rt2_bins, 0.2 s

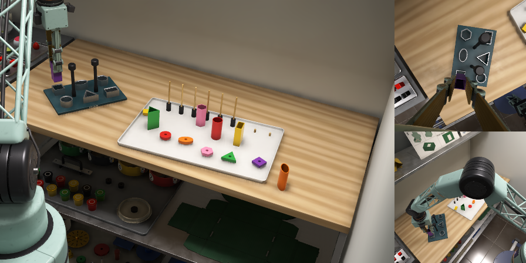R 782 407 986, 0 0 -100, -60 -80 0, 30. Base. Camera -692 -731 1987, 76 29 -57, 40 -91 7

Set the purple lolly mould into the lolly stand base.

0 129 128 117 128 128 126 254 128 128 128
